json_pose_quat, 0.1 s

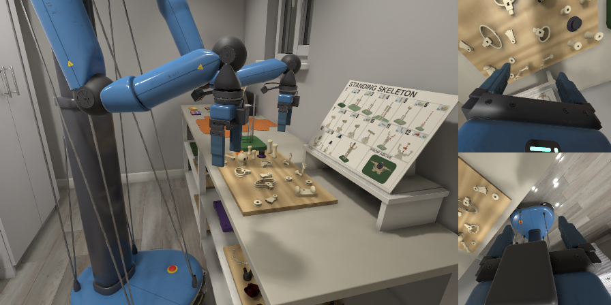R 453 -103 239, 0 1 -100, 0 -100 -1, 94. L 502 355 207, 0 1 -100, 0 100 1, 94. Base. Camera 681 -656 466, -35 87 -35, 92 38 2
{"right": {"position": [0.453, -0.103, 0.239], "rotation": [0.004, -1.000, 0.000, 0.002], "gripper": 0.094}, "left": {"position": [0.502, 0.355, 0.207], "rotation": [0.002, 0.000, -1.000, -0.004], "gripper": 0.094}, "base": [0.000, 0.000, 0.000]}

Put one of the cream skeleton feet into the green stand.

{"right": {"position": [0.451, -0.097, 0.240], "rotation": [0.000, -1.000, 0.000, 0.000]}, "left": {"position": [0.499, 0.361, 0.206], "rotation": [0.000, 0.000, -1.000, 0.000]}, "base": [0.002, -0.021, -0.047]}
